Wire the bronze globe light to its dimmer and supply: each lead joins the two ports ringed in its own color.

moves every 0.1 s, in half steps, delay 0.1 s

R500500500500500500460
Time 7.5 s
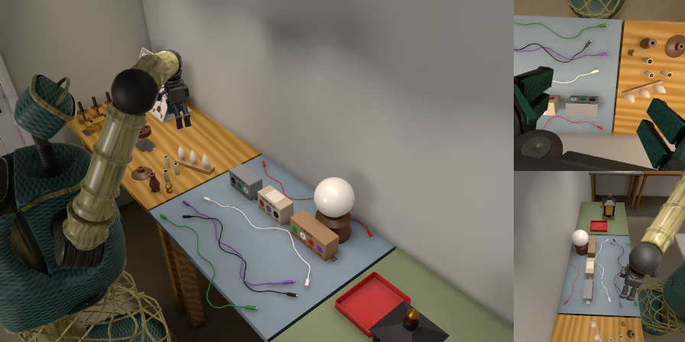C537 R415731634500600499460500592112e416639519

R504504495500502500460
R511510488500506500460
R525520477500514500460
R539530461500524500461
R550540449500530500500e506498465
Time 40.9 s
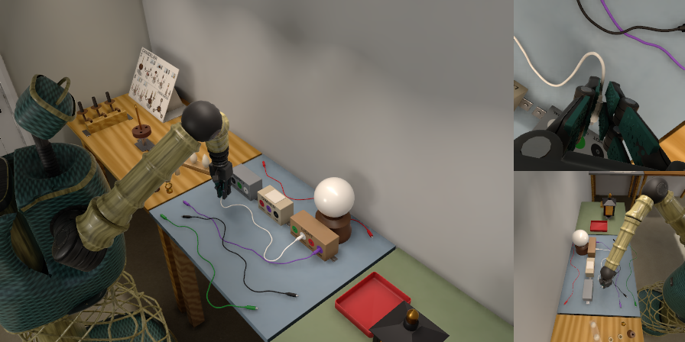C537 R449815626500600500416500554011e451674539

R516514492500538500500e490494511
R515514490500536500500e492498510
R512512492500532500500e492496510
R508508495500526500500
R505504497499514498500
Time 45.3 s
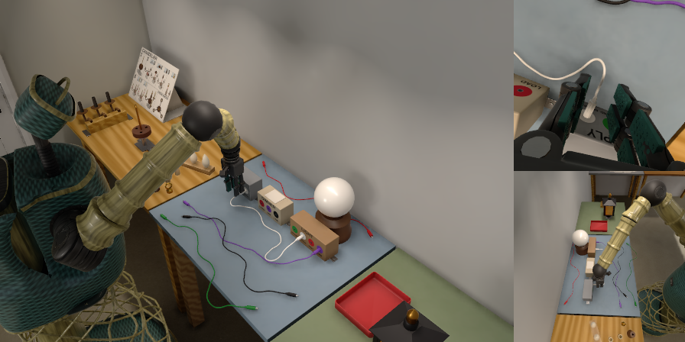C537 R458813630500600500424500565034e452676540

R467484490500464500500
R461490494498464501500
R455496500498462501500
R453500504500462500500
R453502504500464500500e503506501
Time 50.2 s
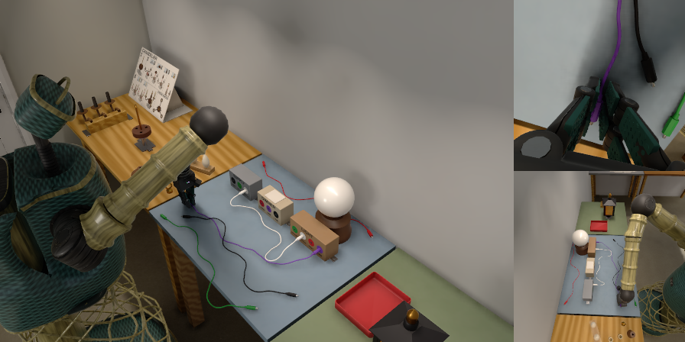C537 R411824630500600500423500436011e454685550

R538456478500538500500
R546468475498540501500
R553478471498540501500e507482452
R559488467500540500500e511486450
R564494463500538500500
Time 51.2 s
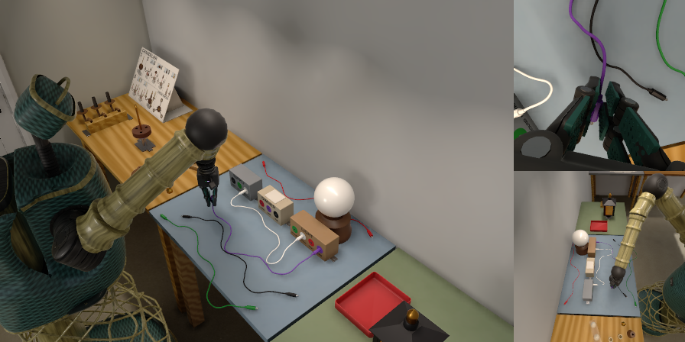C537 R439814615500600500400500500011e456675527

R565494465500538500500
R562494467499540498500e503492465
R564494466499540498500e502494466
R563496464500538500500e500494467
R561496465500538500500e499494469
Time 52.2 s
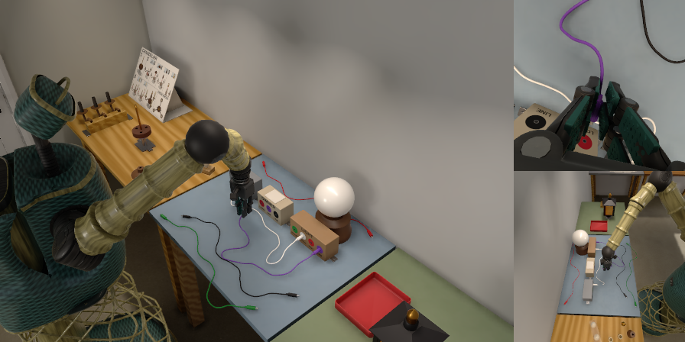C537 R472814597500600500426500567011e459674510

R523518488499522498500
R510508494500512500500
hold
R500500500
hold
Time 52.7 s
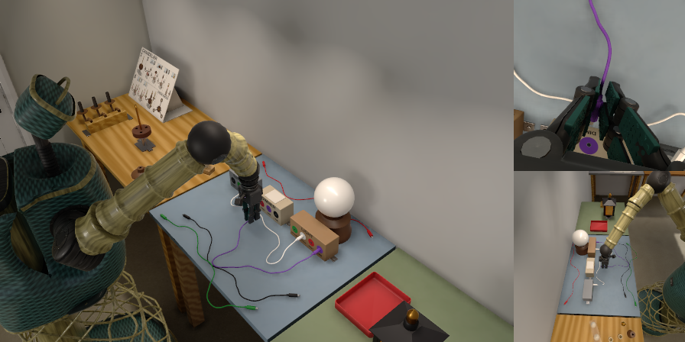C537 R477819593500600500439500579011e459675511

hold
R500500500
hold
R504502507
R513504516
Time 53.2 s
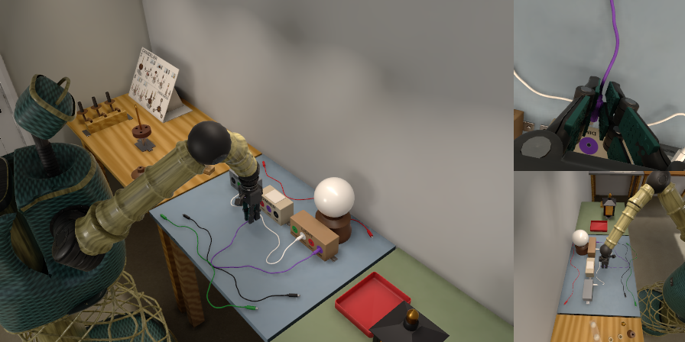C537 R477819594500600500439500579011e459675511

R523508528
R528512537e515526524
R526510533e514526522
R522504524e509516513
R517500515e505510508
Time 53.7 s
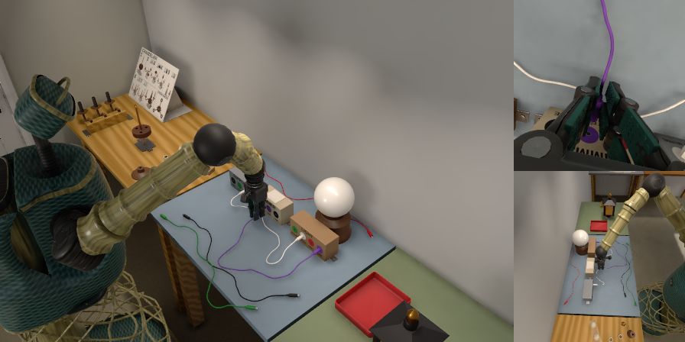C537 R484821601499600500438500579011e463681517

R515500512e504508507
R515500512e505508504
R515500512e505508504
R516498514e503508505
R519498514e503506505
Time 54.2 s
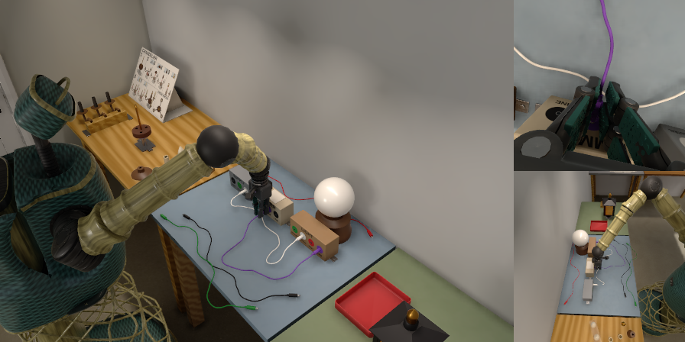C537 R487821604499600500438500579011e464684518

Re502504503
R514498510
R514498510502500496500
hold
hold
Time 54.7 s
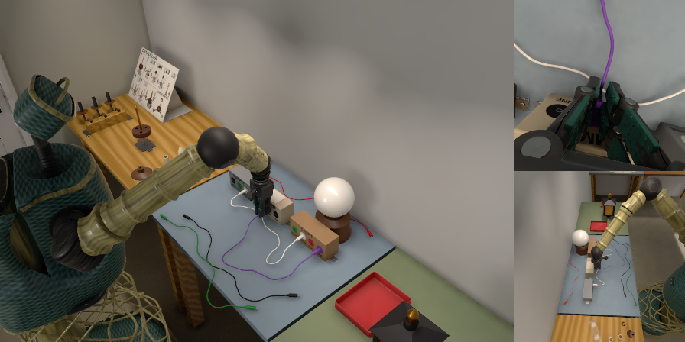C537 R488821604499600499438500579011e464684518

R506498506
R499498498
R496498498
R496498498
hold
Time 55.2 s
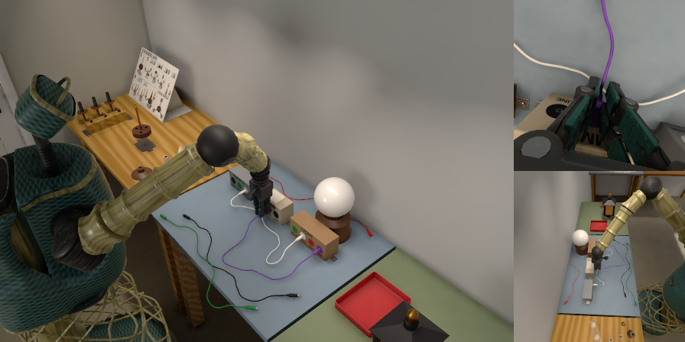C537 R488821604500600500438500579011e463683518

hold
R496498498500500500523
hold
hold
hold
R498494501
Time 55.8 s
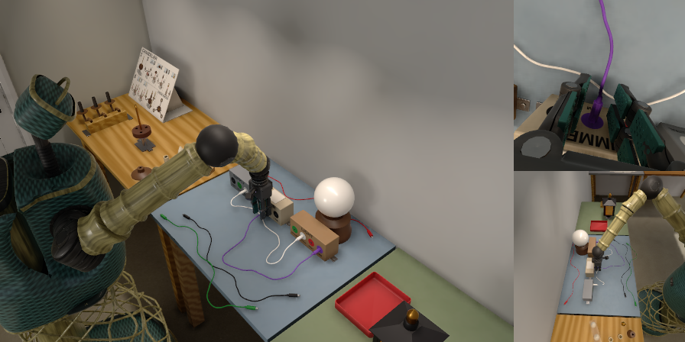C537 R487821604500600500439500579034e463682518

R496482498
R488468489500502500500
R471450473500510500500e477460467
R469448451500518500500
R491464423500522500500
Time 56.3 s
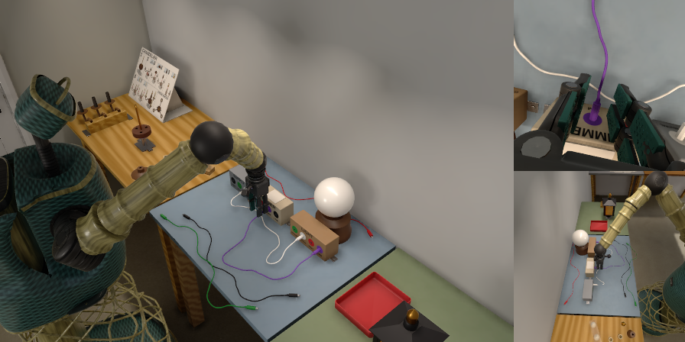C537 R483812598501600500444500583034e458674511

R514486400500522500500e486476423
R528498392499522503500e492488414
R532502391499524503500e492492417
R531500392498522501500e488492422
R532498394499522498500e486492423
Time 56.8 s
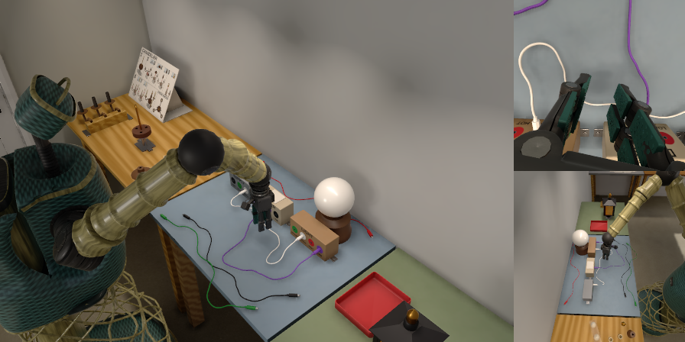C537 R489810570500600501463499593034e455670490

R531500392499522498500e485494424
R532502391498522501500e483498425
R532502394498522501500e482500428
R532498394497522499500e479500428
R531498392497522499500e479502430
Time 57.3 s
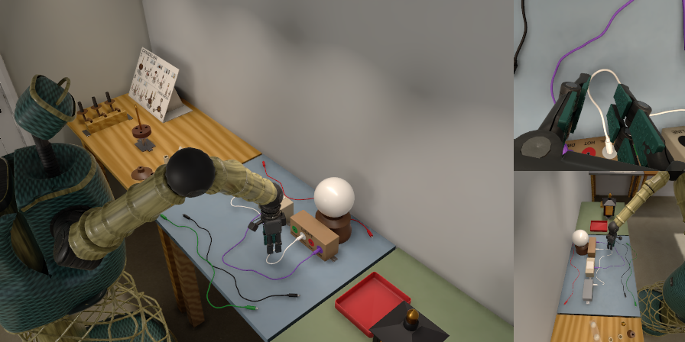C537 R498811541500600501482499598034e451669468

R532504394500522500500e478504433
R531512397500522500500e483510440
R528522403497522499500e489514450
R524534415497522499500e499518465
R522540434497518499500e506518480
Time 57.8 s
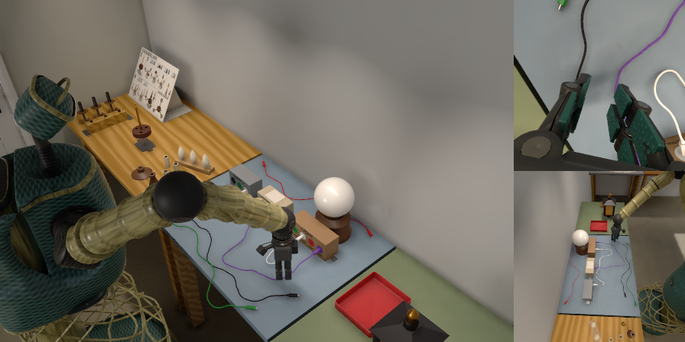C537 R505814517500600501501499600034e447672454

R512532456497512499500
R506520477499508498500
hold
R500500500
hold
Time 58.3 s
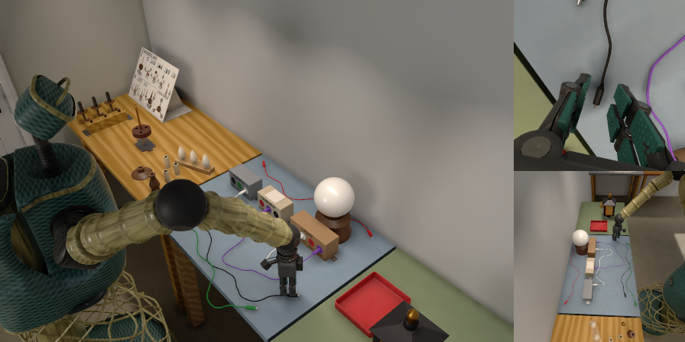C537 R508820509500600500510500600034e448675451

R500500500
R500504500500500500489
R499512503
R498522504
R499534506500498500500
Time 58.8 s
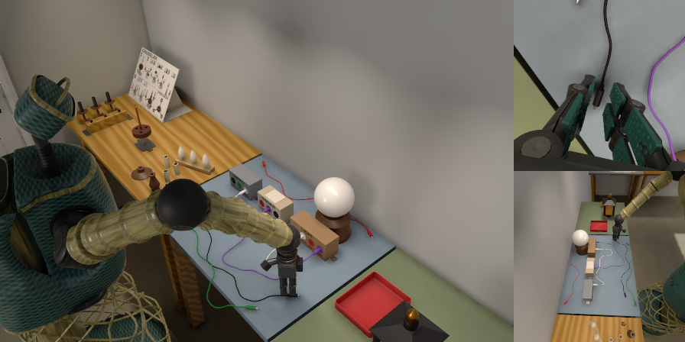C537 R508823509500600500510500600023e449676452

R499538506
R499534503e520518509
R498524501
R497516499
R498510501
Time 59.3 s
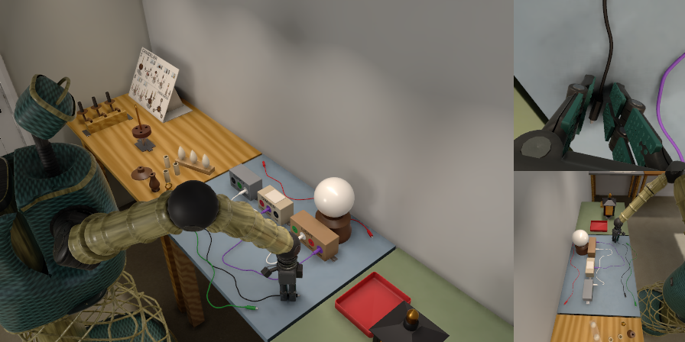C537 R507831509500600500509500600023e454680455

hold
R501506502500500500490
R500506500500500500490
R500506500500500500479
hold
